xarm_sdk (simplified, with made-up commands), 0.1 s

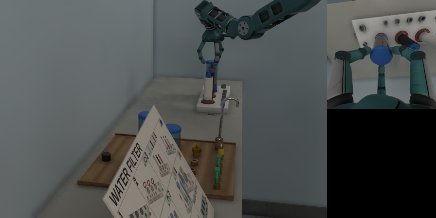R 543 -313 170, 0 0 -100, 37 93 0, 56, tips 0 -37 152, 32 18 152, -31 18 152. Base. Camera -17 1489 554, 38 -87 -31, -91 -41 1
arm.set_servo_cartesian([542.8, -313.2, 170.4, 179.9, 0.0, 158.3])
arm.set_gripper_position(323)
arm.move_thumb(0.0, -36.7, 151.8)
arm.move_index(31.5, 18.2, 152.0)
arm.move_middle(-31.1, 18.0, 152.3)
base.move(0.0, 0.0, 0.0)

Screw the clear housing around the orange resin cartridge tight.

arm.set_servo_cartesian([541.7, -313.4, 170.2, 179.9, 0.0, 185.8])
arm.set_gripper_position(327)
arm.move_thumb(0.0, -36.7, 151.7)
arm.move_index(31.4, 18.5, 152.0)
arm.move_middle(-31.2, 18.4, 152.3)
